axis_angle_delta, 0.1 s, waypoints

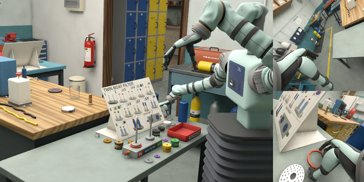R 312 -599 7, 10 41 -91, 97 -24 0, 41, tips 13 3 98, 13 76 99, 5 37 62. L 428 384 523, 0 0 -100, -100 0 0, 81, tips 13 10 103, 18 -89 104, 3 -90 105. Base. Camera 670 1437 722, -9 -96 -26, -100 8 4

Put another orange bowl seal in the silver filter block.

right position: 0.0 0.0 -0.4; rotation: -0.22 0.15 0.96 0.4; gripper: 3.3; thumb: 0.0 0.5 -0.6; index: 0.0 -0.7 -0.7; middle: 0.0 0.0 -0.1
left position: 0.0 0.0 0.0; rotation: -0.62 0.77 0.13 0.1
base: 0.0 0.0 0.0
